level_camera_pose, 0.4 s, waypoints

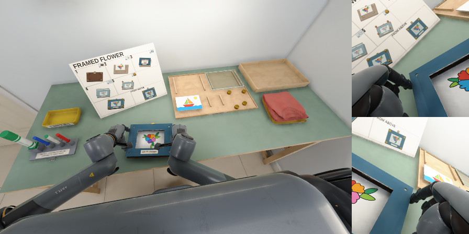R -4 613 269, -10 99 2, 7 -1 100, 61, tips 17 -5 123, 29 101 125, 6 44 75, -13 40 67. L -246 610 267, 5 100 3, 18 2 -98, 56, tips 12 3 124, 28 -95 127, 6 -44 73, -13 -41 65. Base. Head -9 57. Camera 1410, 0 84 54, 100 0 0
R499653317490599502507499600061t500500500i500500500m500500500r500500500 L439652317505600503518502402056t500500500i500500500m500500500r500500500 B500500500 E500500

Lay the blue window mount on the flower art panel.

R497654317489599502506499600060t507501500i500498501 L441653317506600503516502401060t505504500i501496498m500500499r500500499
